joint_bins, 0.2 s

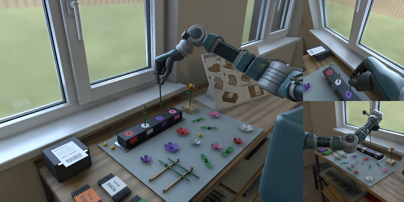R joints 81 25 -54 62 93 -74 -1, 677 -16 1033, -21 36 -91, 77 64 8, 0, tips 15 39 125, 16 55 126, 6 43 68, -10 41 60, -21 40 55. Torso joints 618. Base. Camera -43 375 1329, 82 -40 -42, -45 -89 -3

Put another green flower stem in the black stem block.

125 123 129 112 130 127 127 0 128 129 128 128 127 128 128 129 127 128 129 127 128 128 127 128 128 128 128
